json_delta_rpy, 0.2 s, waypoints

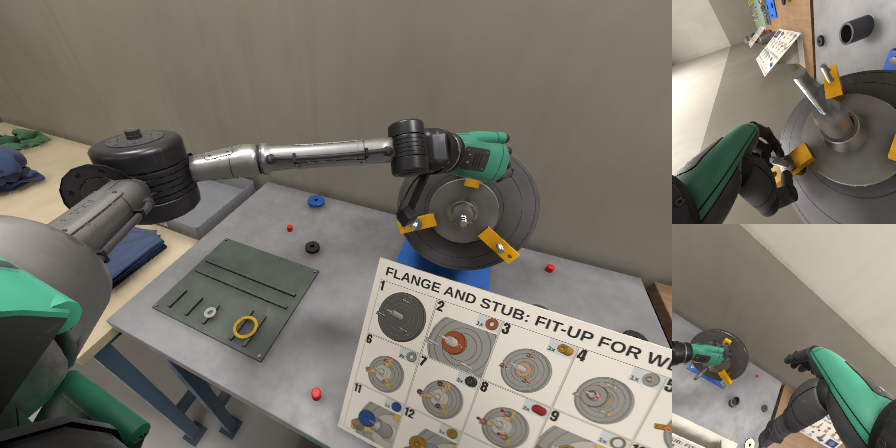R 473 -151 594, 0 0 -100, 100 0 0, 96, tips 15 -12 123, 21 106 124, 4 106 125, -13 107 122, -28 104 102. L 640 9 297, 93 2 -37, -2 100 1, 10, tips 18 -29 107, 18 -64 108, 6 -44 65, -10 -42 58, -21 -41 53. Base. Head 26 39. Camera 89 37 565, 68 33 -65, 43 -90 -1

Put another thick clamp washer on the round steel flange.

{"right": {"position": {"x": -0.1, "y": -0.1, "z": 0.0}}, "left": {"position": {"x": 1.7, "y": 0.4, "z": -0.4}, "rotation": {"roll": 0.1, "pitch": -0.1, "yaw": 0.0}, "grip": 0.00, "thumb": {"thumb_x": 0.0, "thumb_y": -5.0, "thumb_z": -2.0}, "index": {"index_x": 1.0, "index_y": 6.5, "index_z": -2.0}, "middle": {"middle_x": 0.0, "middle_y": 0.0, "middle_z": -0.8}, "ring": {"ring_x": -0.5, "ring_y": -1.0, "ring_z": -1.5}, "little": {"little_x": -0.3, "little_y": -0.4, "little_z": -0.6}}, "base": {"forward": -0.4, "left": 0.1, "turn_left": 0.0}}
